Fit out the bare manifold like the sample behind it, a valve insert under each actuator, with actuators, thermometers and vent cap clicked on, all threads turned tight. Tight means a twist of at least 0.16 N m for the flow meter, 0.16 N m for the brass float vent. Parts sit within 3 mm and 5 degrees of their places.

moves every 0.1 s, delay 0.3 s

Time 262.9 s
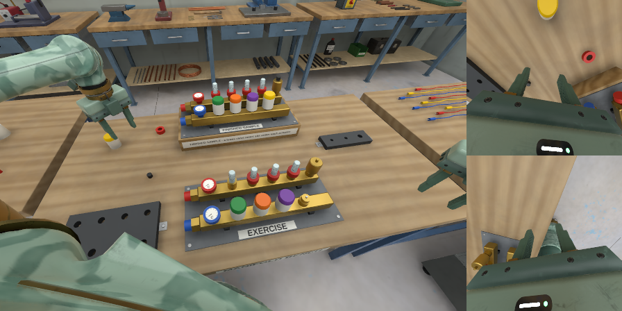C550 R614591299500600500567500425045e629534229 L406596360501600499557500582056e374537295 E524550

L467517516
L478516511
L488511507
L496505503
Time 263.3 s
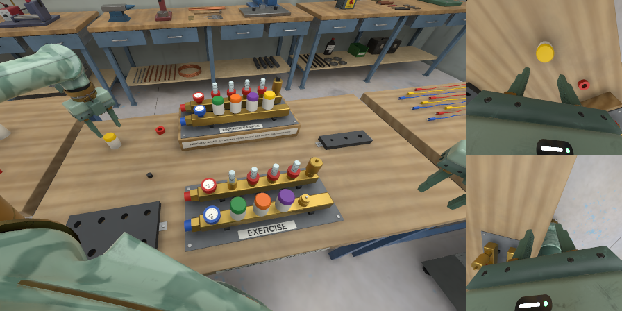C550 R614591299500600500567500425045e629534229 L388603368501600499557500582056e376538298 E524550

hold
hold
hold
hold
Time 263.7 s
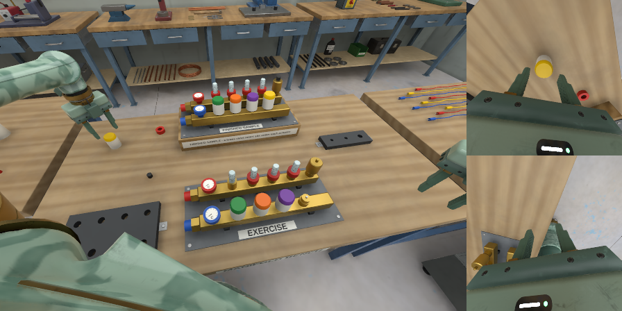C550 R614591299500600500567500425045e629534229 L385606370500600500557500582056e377539299 E524550

hold
hold
L501500500
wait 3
L498510499
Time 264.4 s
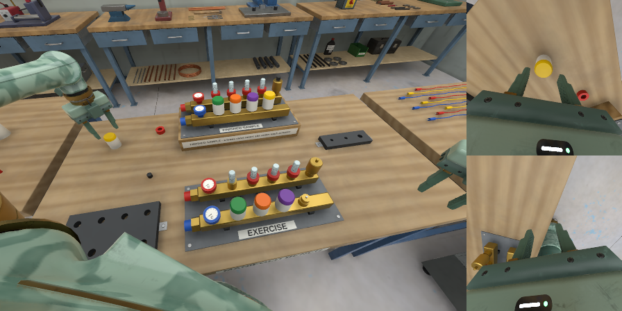C550 R614591299500600500567500425045e629534229 L385606370500600500557500582056e377539299 E524550

L496521499
L496522500
L498517500
L500509499
hold
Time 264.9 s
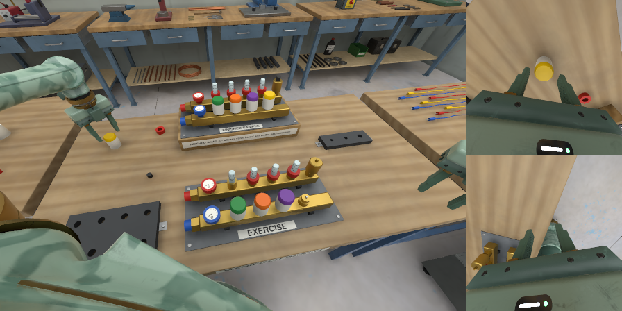C550 R614591299500600500567500425045e629534229 L384612370500600500557500582056e377540300 E524550

hold
L500500500500500500474
hold
hold
